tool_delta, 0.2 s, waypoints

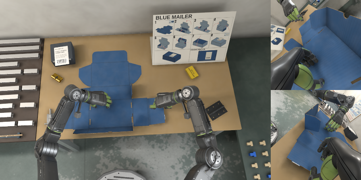R 126 1241 362, -10 100 0, -99 -10 -5, 27, tips 15 18 106, 16 77 107, 6 43 74, -10 40 66, -21 39 60. L -185 1273 383, 1 100 2, -100 1 -5, 48, tips 15 -15 124, 21 -79 126, 4 -79 125, -12 -79 122, -27 -81 109. Base. Camera 1290, 0 94 35, 100 0 0

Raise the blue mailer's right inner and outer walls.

R498491529491500503501t500499501i500500500m500500500r500500500l500500500 L502500519499501500501t500497500i501493500m500500500r500499500l500500500 B500500500
